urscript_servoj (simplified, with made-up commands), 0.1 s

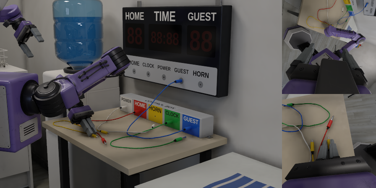R joints 120 35 47 121 58 137 138, 332 -272 819, -35 -68 -64, -89 46 0, 10. L joints 156 21 35 78 46 -104 43, 464 60 1150, -22 -67 -71, -19 -69 70, 94. Torso joints 601. Camera -1030 -910 1305, 93 29 -21, 30 -95 0
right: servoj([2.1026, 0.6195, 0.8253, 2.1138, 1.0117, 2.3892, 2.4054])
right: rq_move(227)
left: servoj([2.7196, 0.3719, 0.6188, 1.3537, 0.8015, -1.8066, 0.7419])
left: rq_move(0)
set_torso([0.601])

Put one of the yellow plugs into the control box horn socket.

right: servoj([2.1135, 0.6178, 0.8243, 2.1191, 1.0123, 2.3923, 2.3963])
right: rq_move(254)
